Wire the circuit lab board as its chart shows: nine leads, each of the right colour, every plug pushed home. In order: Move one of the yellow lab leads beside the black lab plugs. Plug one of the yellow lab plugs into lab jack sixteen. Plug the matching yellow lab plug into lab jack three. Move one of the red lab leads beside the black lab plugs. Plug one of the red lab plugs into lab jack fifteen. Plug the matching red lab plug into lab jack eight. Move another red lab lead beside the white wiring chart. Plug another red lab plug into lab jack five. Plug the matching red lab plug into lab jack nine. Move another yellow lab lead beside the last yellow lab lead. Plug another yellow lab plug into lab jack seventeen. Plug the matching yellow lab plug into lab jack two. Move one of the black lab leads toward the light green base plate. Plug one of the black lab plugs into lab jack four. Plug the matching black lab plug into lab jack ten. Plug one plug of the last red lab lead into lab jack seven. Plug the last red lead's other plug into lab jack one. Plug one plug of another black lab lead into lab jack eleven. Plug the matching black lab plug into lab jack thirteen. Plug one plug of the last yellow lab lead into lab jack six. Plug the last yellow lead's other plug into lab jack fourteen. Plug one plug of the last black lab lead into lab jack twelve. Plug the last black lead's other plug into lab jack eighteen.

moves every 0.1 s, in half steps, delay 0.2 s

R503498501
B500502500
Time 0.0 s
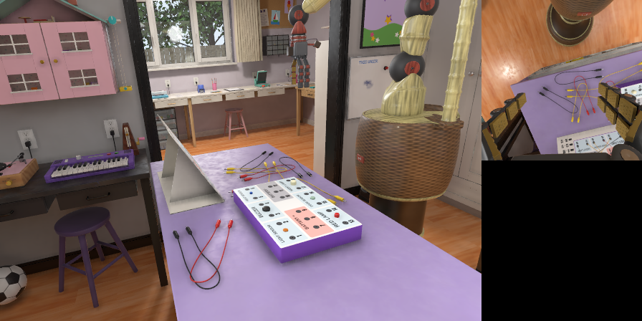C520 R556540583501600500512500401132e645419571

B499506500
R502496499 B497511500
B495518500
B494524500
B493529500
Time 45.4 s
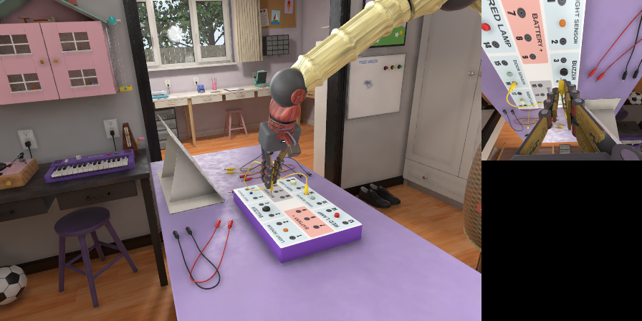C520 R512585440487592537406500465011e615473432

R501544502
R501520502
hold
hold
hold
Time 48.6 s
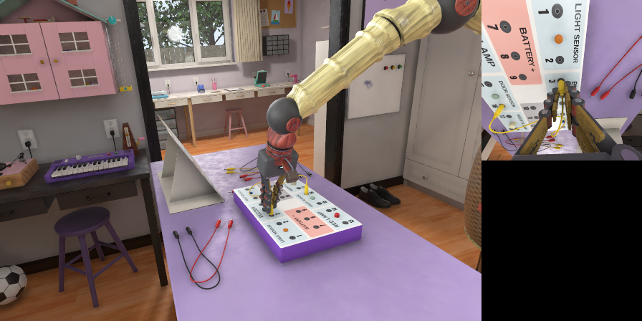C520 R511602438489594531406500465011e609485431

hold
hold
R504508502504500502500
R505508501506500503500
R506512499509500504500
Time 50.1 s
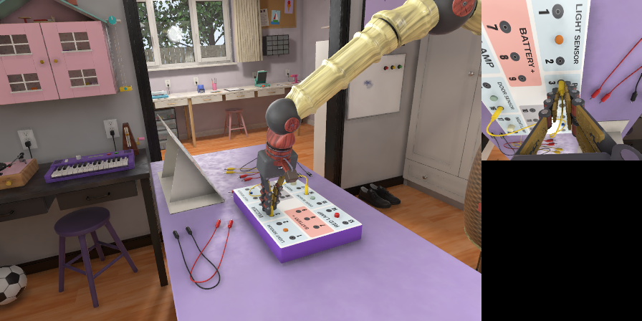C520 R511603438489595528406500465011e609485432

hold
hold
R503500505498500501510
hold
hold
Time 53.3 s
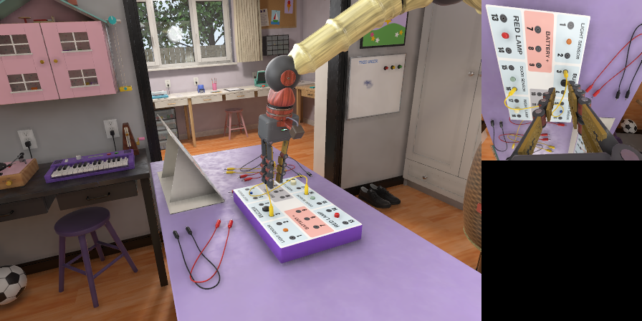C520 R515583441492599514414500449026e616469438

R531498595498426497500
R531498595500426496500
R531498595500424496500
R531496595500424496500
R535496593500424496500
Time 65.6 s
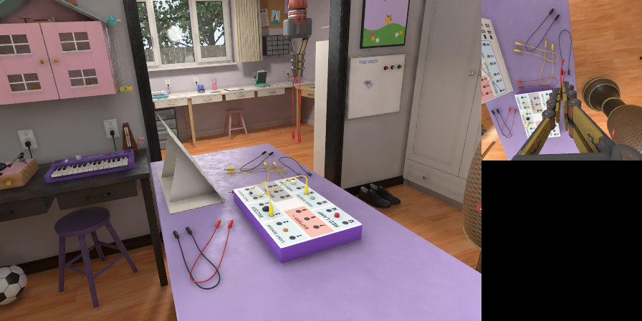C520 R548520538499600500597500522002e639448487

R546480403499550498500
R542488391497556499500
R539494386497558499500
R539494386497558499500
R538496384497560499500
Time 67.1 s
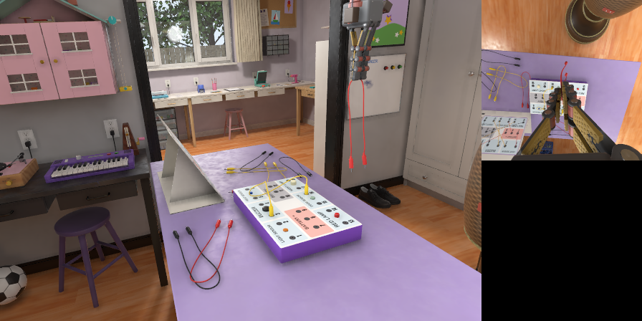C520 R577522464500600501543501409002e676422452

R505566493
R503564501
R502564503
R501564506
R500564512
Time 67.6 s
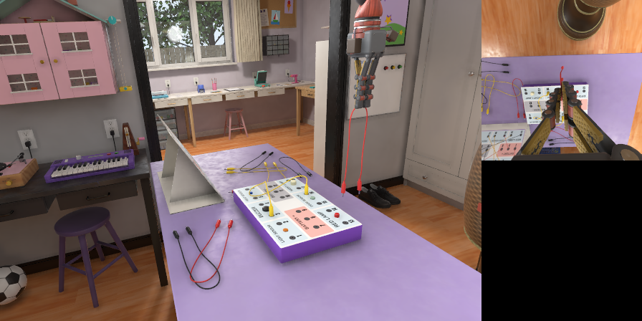C520 R578540459500600500535500406002e672424451

R492556530
R483548551
R475536574
R473532587
R470532593
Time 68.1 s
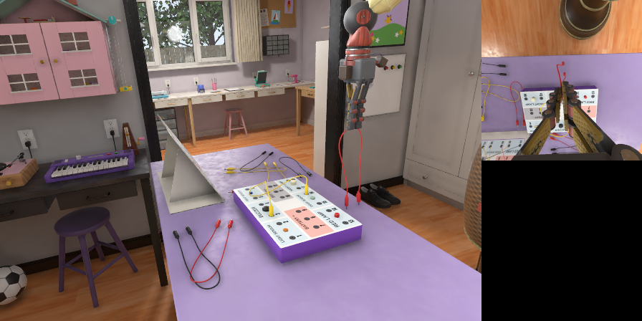C520 R575556467500600499535499406002e663429454

R470538593
R469550591503500501500
R471560590
R472570588
R473576582
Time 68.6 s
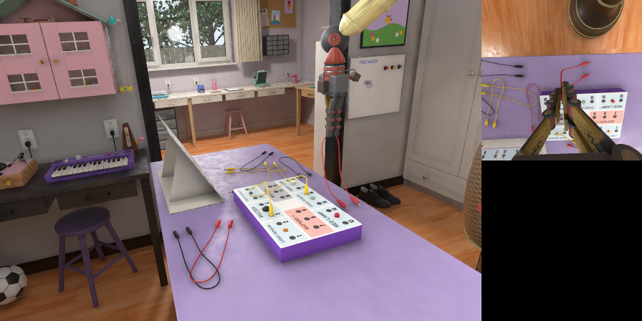C520 R566568492500600499535499406002e650438465

R477586573
R478592563
R482598554
R484600548
R489598541
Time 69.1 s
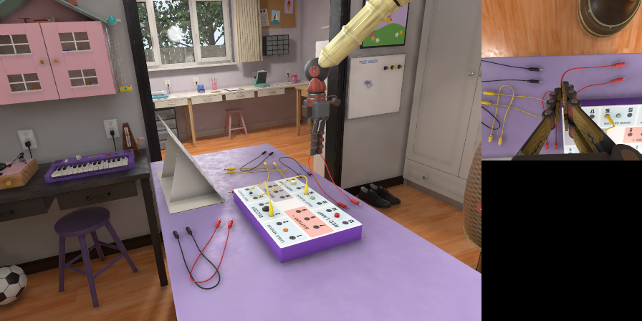C520 R558591512501600499535499406002e635455479

R491588533
R494568522
R495546512
R498522504
hold
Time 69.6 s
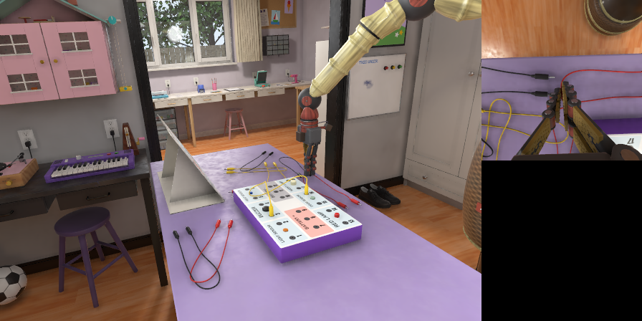C520 R555615522500600499535499406002e625473488

hold
hold
hold
hold
R500496500
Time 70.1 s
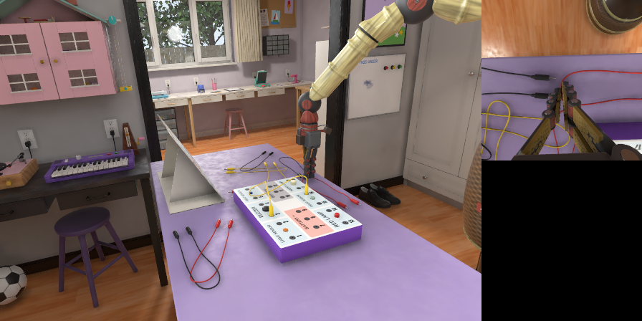C520 R555617522500600500535500406002e624476488

R500496500
hold
R502496499
hold
hold
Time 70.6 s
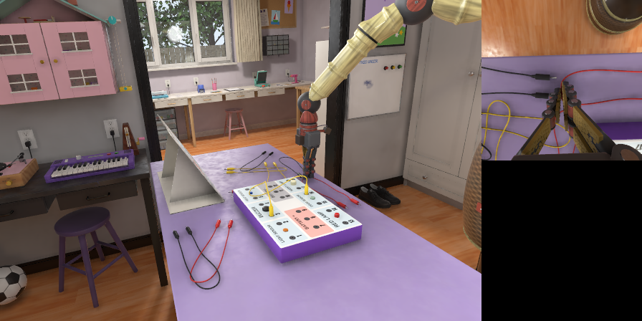C520 R554617522500600500535500406002e624476489

R502496499500500500518
R502496496
Re487496501
R503494494
R506496490
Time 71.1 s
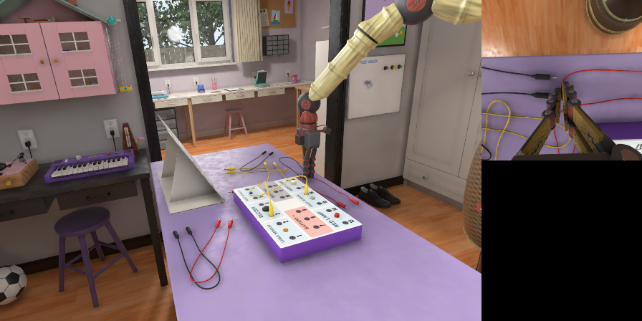C520 R554617522500600500535500406002e624476489

R506492487
R508468486
R505440485500500500509
R509418479500506500500
R513418470500516500500
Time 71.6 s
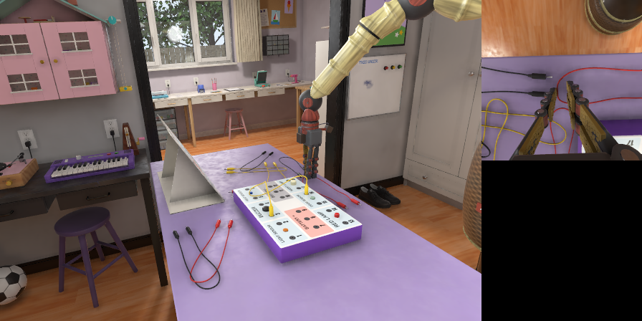C520 R555613520500600500535500406021e624473487

R519440452500540500500
R525472435499564498500
R527490427499574498500
R527492427497576499500
R529492426498578501500
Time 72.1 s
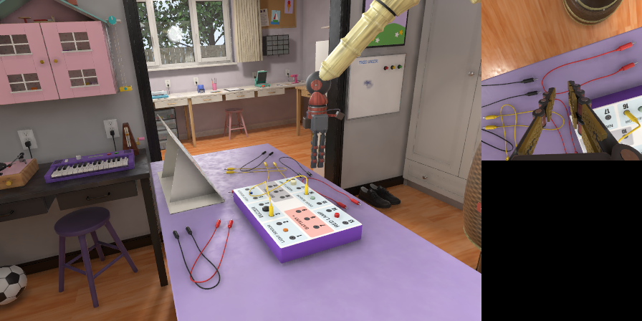C520 R560599508500600500500500400026e631459479

R530492428498578501500
R527492427498578501500
R527494427497576499500
R525494431497574499500
R526494437497568499500
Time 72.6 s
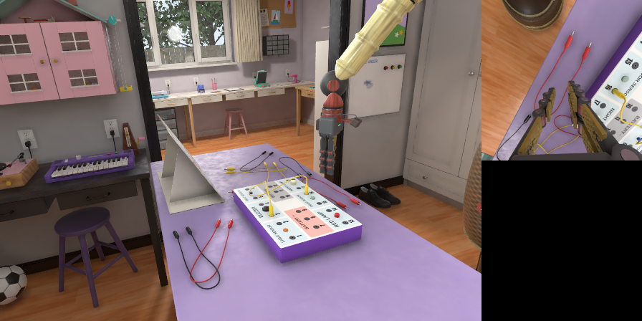C520 R567598488499600501434500425026e636452469

R521494451498552501500
R513494467500534500500
R507496484499518498500
hold
Re489498504
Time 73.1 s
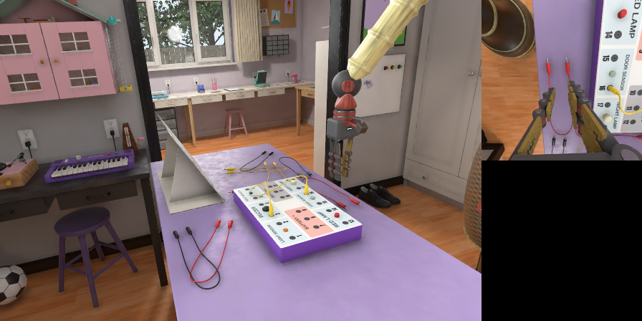C520 R572597475500600501407500464026e639448462

hold
R503498498
R502500496
R500518488500494500500
R495540480500488500500
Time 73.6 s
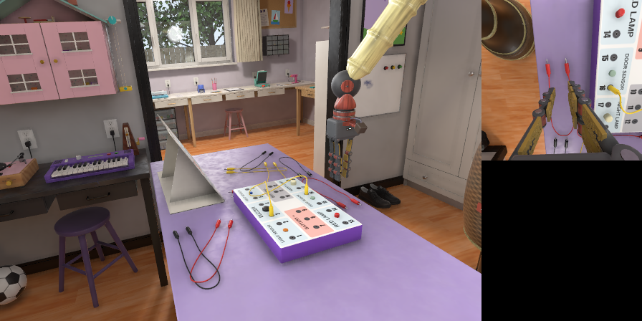C520 R572598475500600500406500465026e638448462

R493558472500486500500
R489564469501484502500
R494558478499488503500
R498546488499494503500
R502536496
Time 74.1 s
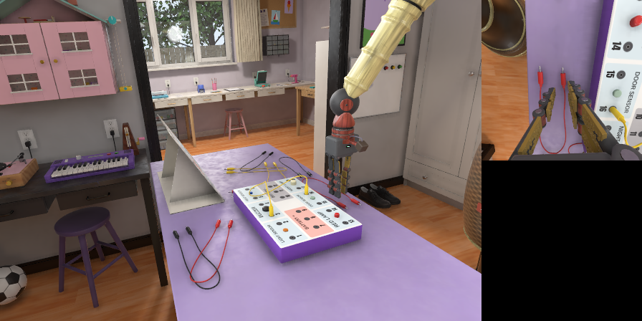C520 R569611469501600500411501455026e631456460

R503528498
R503514501500500500500
hold
R500502500500500500490
R500502500501500502490
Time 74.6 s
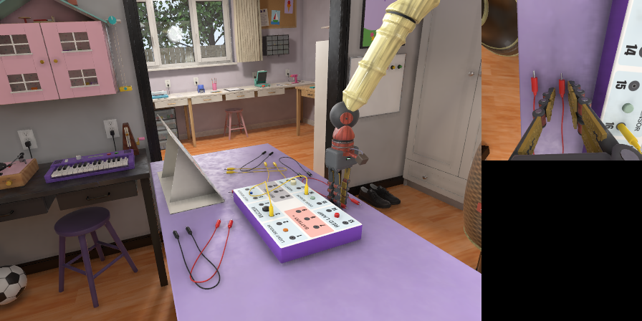C520 R569619468500600500412500453026e626462460

R500504500501500502490
hold
hold
R503504501500500500490
R504502500500500500493
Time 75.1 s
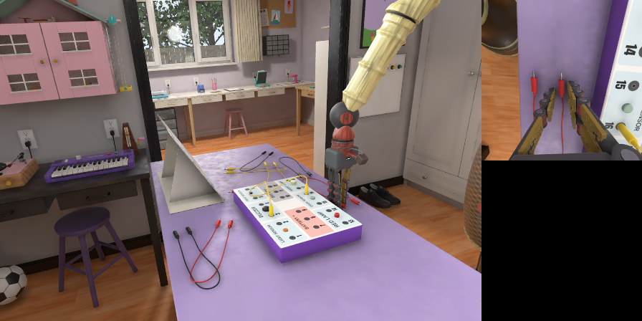C520 R569619468500600500412500453020e626462460

hold
R504502500501500502493
R504502500500500500504
R503502501500500500500
hold
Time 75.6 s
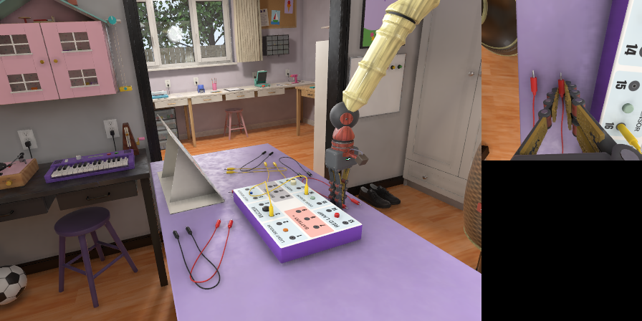C520 R569619468500600500412500453011e626462460

hold
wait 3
R503472501
R500442504
R488420528500502500500
R482426557500504500500
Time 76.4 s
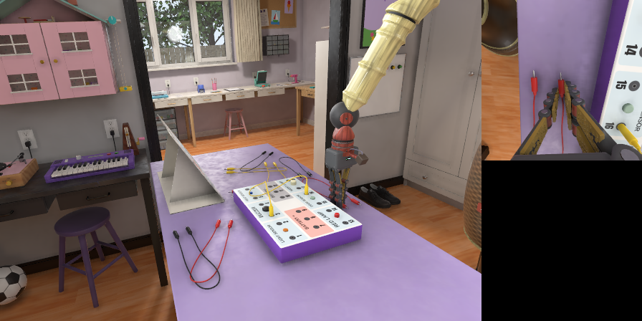C520 R569619468500600500412500453011e627461460

R465452589500504500500
R457480610500506500500
R452496617499506498500
R452496617502506499500
R453494616503506501500
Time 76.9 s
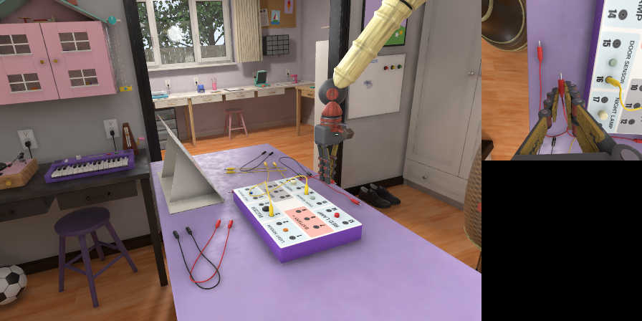C520 R564604482500600500410500455011e630457468

R456492613504506502500
R449492596511506507500
R442492572521506509500
R428492527535506512500
R411492486545504518500
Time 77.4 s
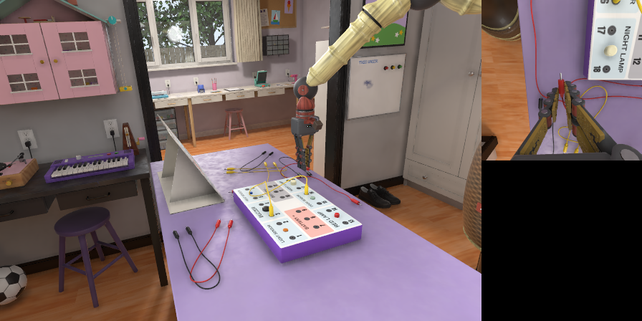C520 R548603516499600501408500461011e625468483

R406492464550502520500
R407492461549500521500
R419506454543500519500
R435518447537498516500
R468526447525498511500
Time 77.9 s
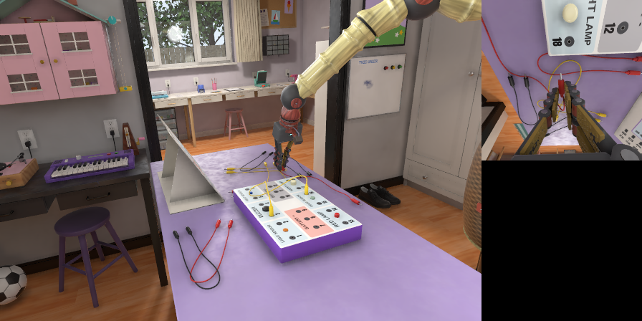C520 R526603516487592537406501465011e616475470

R496526456
R506514474
R505502488501498502500
R502496496
R503498498500500500500
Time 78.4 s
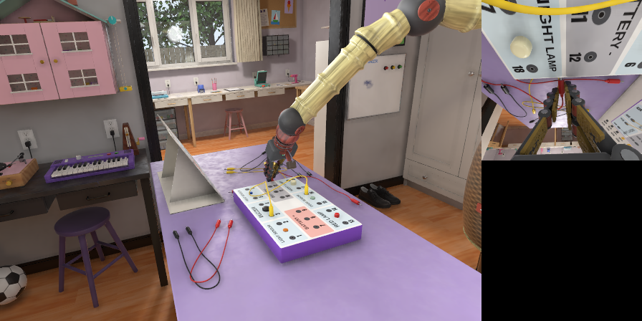C520 R517609506480582554406500465011e612484459

hold
R504498495
R508496493
R507488489497502499500
R506476487492502498500
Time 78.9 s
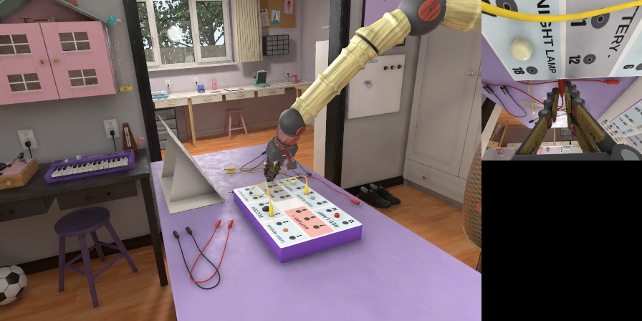C520 R517609506480582554407500464011e612484459

R506472487488500495500
R509474488488500495500
R508476486485500495500
R508478482483500494500
R507482480483500494500
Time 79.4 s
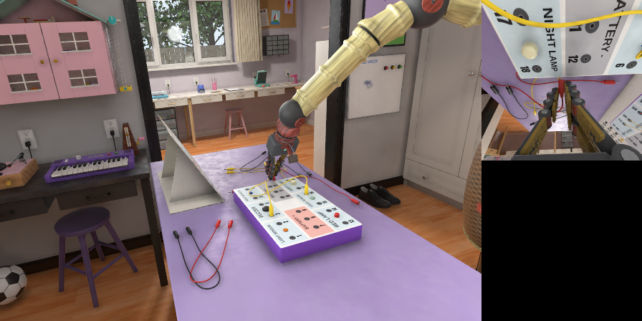C520 R519605503482586548406500465012e613479459

R508488482485500495490
R505492493
R502488503497500499500
R500466504
R501440502
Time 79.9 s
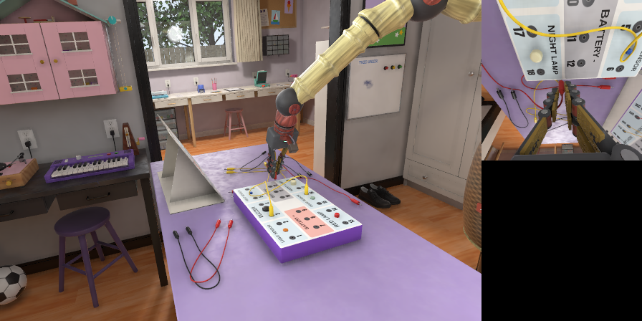C520 R520602499486592537406500465012e614476461

R505420497
R510414490
R520424463
R539446434
R552470413
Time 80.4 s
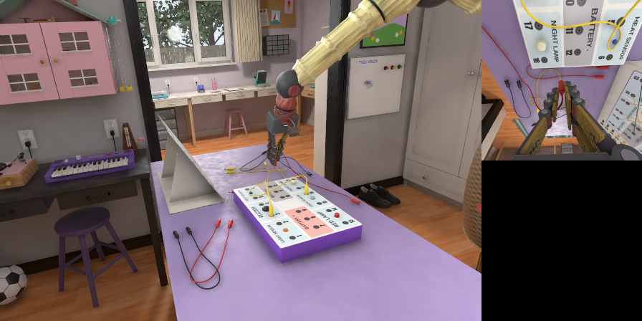C520 R521587499486592536406499465011e619467460

R556484404
R560496399
R560496399
R560496399
R559498402
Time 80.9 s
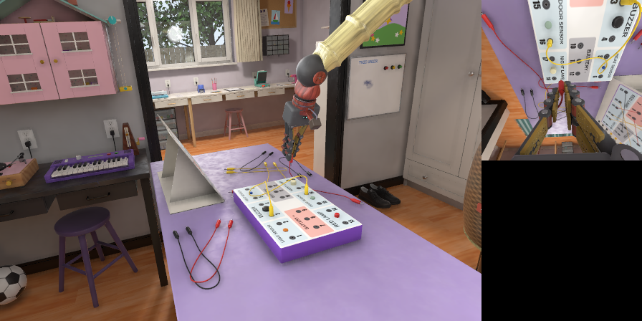C520 R533579477485592537406499465010e629454449

R553516415
R543538430
R525560458
R510570485
R503564501497500499500
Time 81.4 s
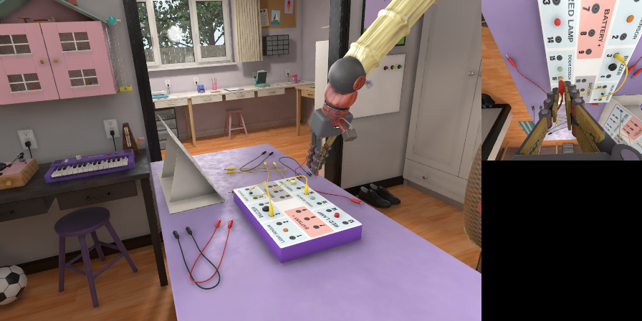C520 R548583453486592537406500465010e636450438

R504548502
R504522502
hold
hold
hold
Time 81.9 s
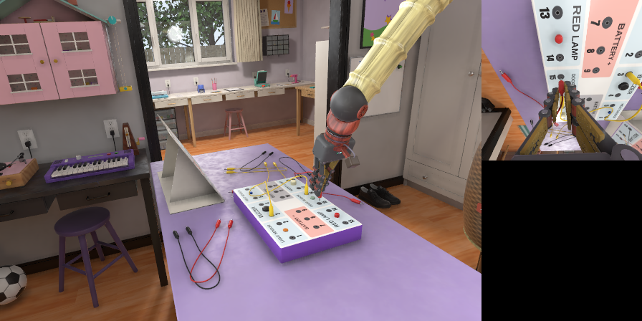C520 R549598451487592537406501465010e630458436

hold
hold
R502498503
hold
hold
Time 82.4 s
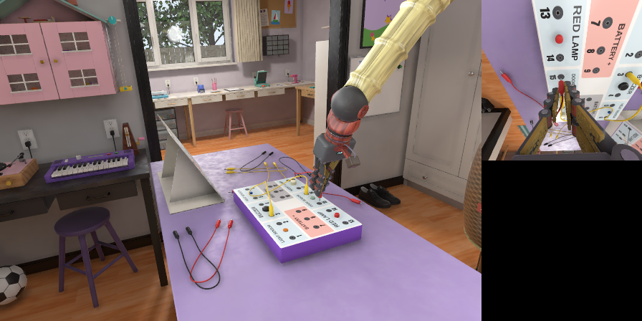C520 R549597451487592537406500465010e630458436

R502496503
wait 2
R500502504495500499500
R500508504492500498500
R500508504
R500506504497500499500
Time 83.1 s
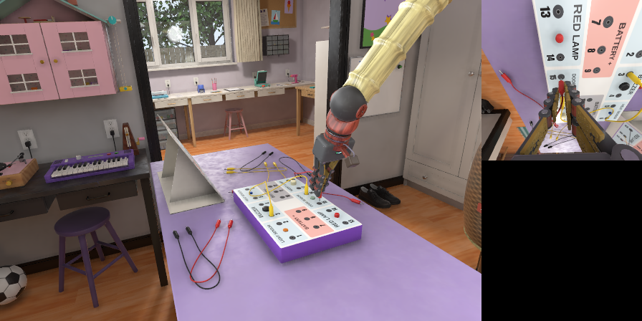C520 R549598452487593535406500465010e630458437

R502506503
R504506502
hold
hold
hold
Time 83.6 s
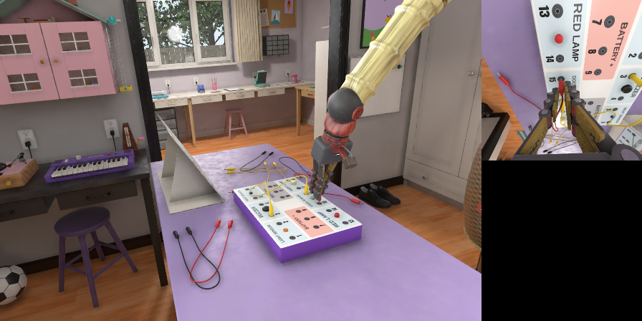C520 R548600452488594533406500465010e629459438

R504508502
R504514502
R504520502
R505520501
R504524502
R503524505496500498500
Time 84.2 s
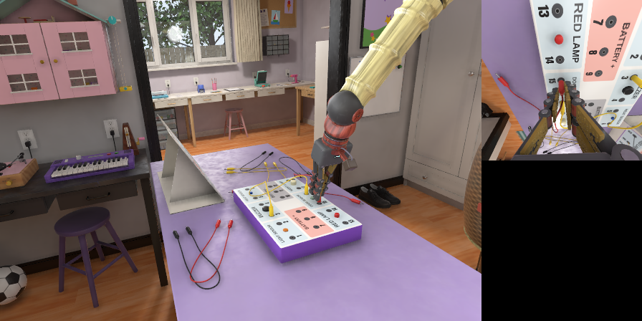C520 R548602452488594533406500465010e628460438

R502520508494500497500
R502512508492500498500
R503508505500500500500
R503502501508500502500
R504500500
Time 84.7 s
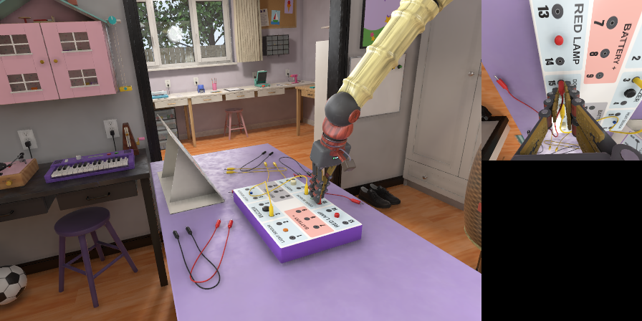C520 R548603452489595529406500465010e627461439

hold
hold
R504500502501500502511
hold
hold
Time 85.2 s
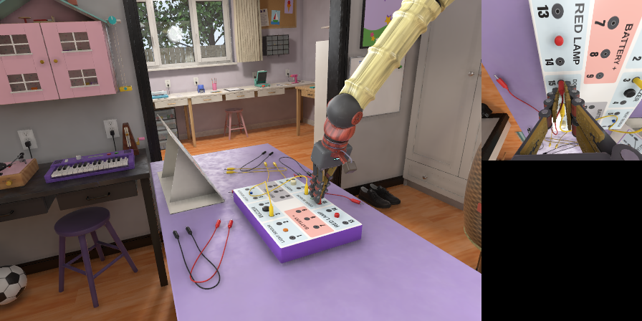C520 R548603452488594532406500465010e628461438

R502500503
hold
hold
R505482497
R507460489
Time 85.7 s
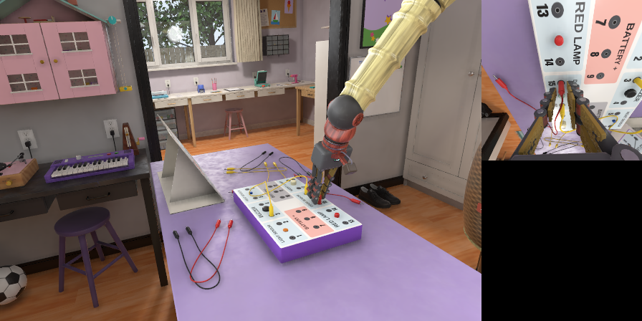C520 R548604452488594533406500465022e628461438

R507436484494500497505
R508420486483500494500
R505420493477502492500
R502434499477502492500
R501458502483500491500
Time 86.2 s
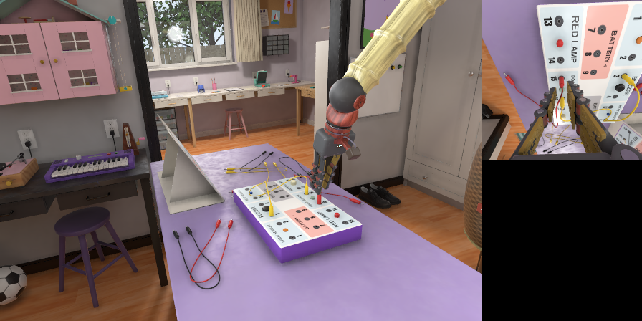C520 R549594450489595530406500465022e633453439

Re486490508
R501494502
R503498501
hold
hold
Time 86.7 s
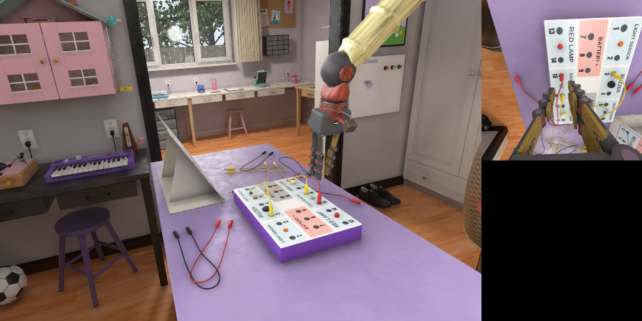C520 R550583449494598517406501465027e635448442

hold
hold
R525500523496494500500
R548504548492486498500
R574506573488480495500
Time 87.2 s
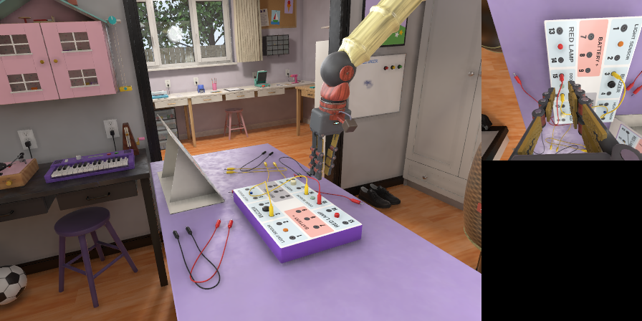C520 R550583449494598517406500465027e635448442

R584508588487476494500
R589512592487474494500
R586520587489474493500
R571542568491478492500
R550564547494484494500
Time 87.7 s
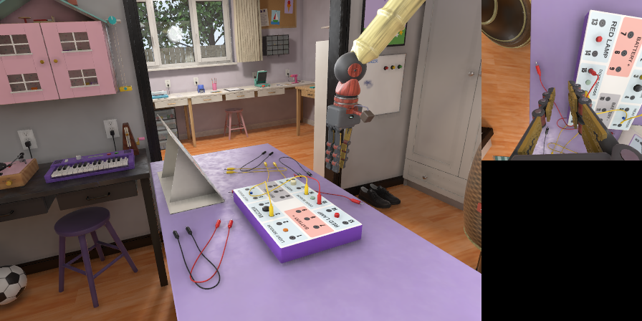C520 R568586467496600505415499448027e644442455

R527566524
R509548508501498497500
R504524500
hold
hold
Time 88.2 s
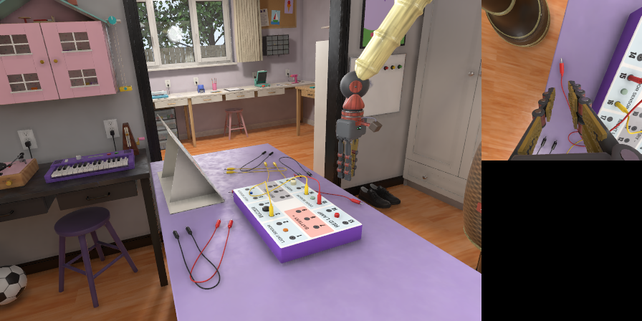C520 R579600479500600499421500438027e641447464

hold
hold
R501498497
R502496496
R502496496
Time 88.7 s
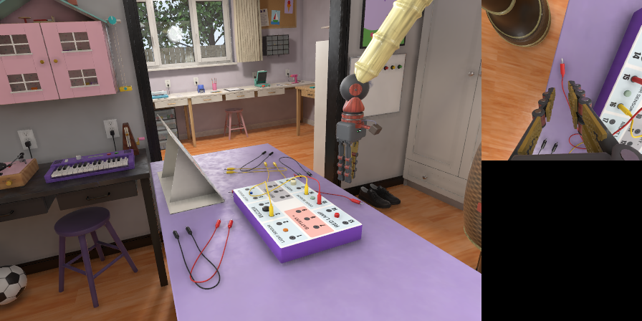C520 R579601478500600500421500438027e640448464

hold
hold
hold
R509524488
R515554478501498502500
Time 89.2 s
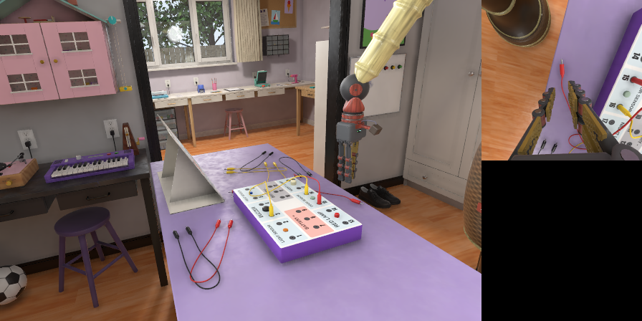C520 R579601478500600500421500438027e640448464

R518570476
R512564481
R507552489
R505538497
R504518500
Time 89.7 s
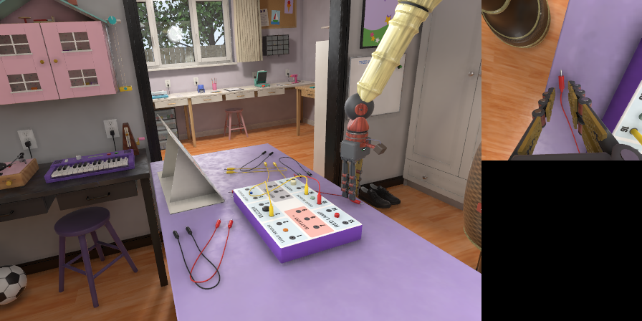C520 R582616474500600500422500438027e634455463

hold
R503506501500500500490
R502506499500500500490
R503508501500500500490
hold
